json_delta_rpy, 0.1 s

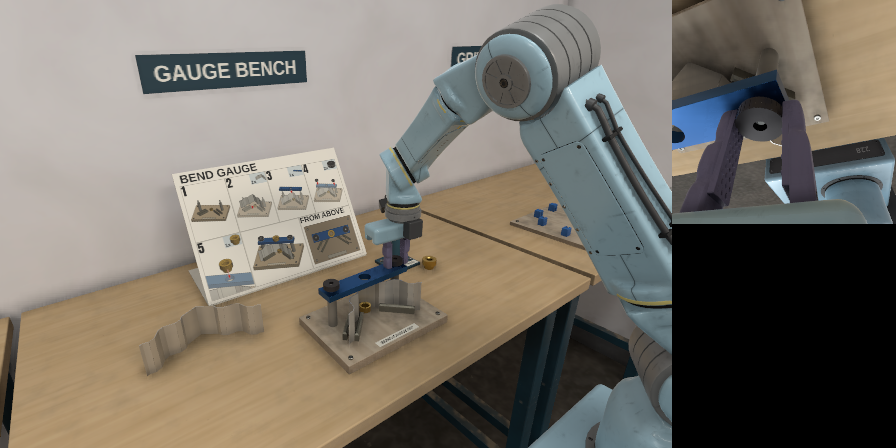R 521 43 108, -1 1 -100, -10 -99 -1, 28. Camera -10 550 492, 77 -51 -39, -56 -83 -3

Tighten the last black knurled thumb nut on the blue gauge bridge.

{"arm": {"grip": 0.74}}
